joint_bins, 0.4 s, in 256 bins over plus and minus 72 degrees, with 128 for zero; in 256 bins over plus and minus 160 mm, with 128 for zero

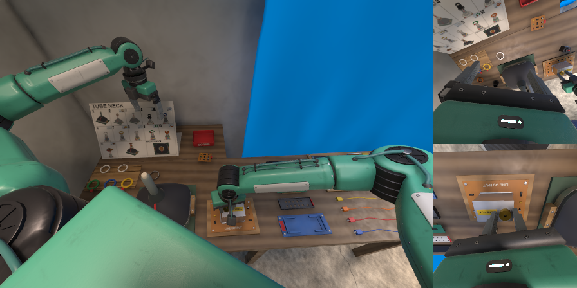R joints 82 -2 -113 105 76 -71 71, 365 118 99, 1 0 -100, -64 77 -1, 35. L joints 99 85 -90 110 94 -98 25, 468 512 351, 0 0 -100, 0 -100 0, 110. Torso joints 687. Base. Camera 126 40 728, 61 31 -73, 46 -89 0

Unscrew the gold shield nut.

120 131 135 128 123 119 214 81 128 128 128 128 128 128 128 255 128 128 128 128
